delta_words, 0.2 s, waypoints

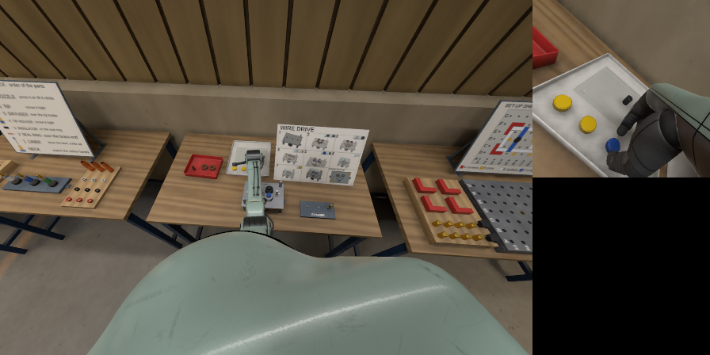R -82 850 646, 0 100 0, -5 0 100, 15, tips 19 32 148, 20 81 150, 8 52 90, -14 49 79. Base. Head -26 56. Camera 888, 0 83 56, 100 0 0

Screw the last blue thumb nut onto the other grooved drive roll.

R down 13 tipaway 0t500499500i500500500m500500500r500500499 B500500500 E501500
